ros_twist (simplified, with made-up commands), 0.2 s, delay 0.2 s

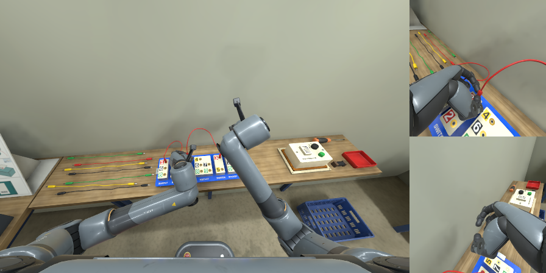R 543 -134 231, 58 41 -71, 42 -89 -16, 7, tips 17 30 107, 25 63 109, 6 44 75, -13 40 66. L 498 82 80, 60 -39 -70, -40 -90 17, 0, tips 16 -35 108, 25 -56 109, 6 -46 63, -14 -43 56. Base. Head 0 48. Camera 130 0 626, 67 0 -74, 0 -100 0

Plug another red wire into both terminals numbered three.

right_twist: {linear: {x: 0.003, y: 0.002, z: -0.001}, angular: {x: 0.00, y: 0.00, z: 0.00}}
right_gripper: {position: 0.007}
right_thumb: {thumb_x: 0.000, thumb_y: 0.000, thumb_z: 0.000}
right_index: {index_x: 0.000, index_y: 0.000, index_z: 0.000}
right_middle: {middle_x: 0.000, middle_y: 0.000, middle_z: 0.000}
right_ring: {ring_x: 0.000, ring_y: 0.000, ring_z: 0.000}
left_twist: {linear: {x: 0.002, y: -0.001, z: -0.001}, angular: {x: 0.00, y: 0.00, z: 0.00}}
left_gripper: {position: 0.000}
left_thumb: {thumb_x: 0.005, thumb_y: -0.022, thumb_z: -0.021}
left_index: {index_x: -0.005, index_y: 0.024, index_z: -0.023}
left_middle: {middle_x: 0.000, middle_y: 0.000, middle_z: 0.000}
left_ring: {ring_x: 0.000, ring_y: 0.000, ring_z: 0.000}
cmd_vel: {linear: {x: 0.000, y: 0.000}, angular: {z: 0.00}}
head: {pan: 0.00, tilt: 0.00}
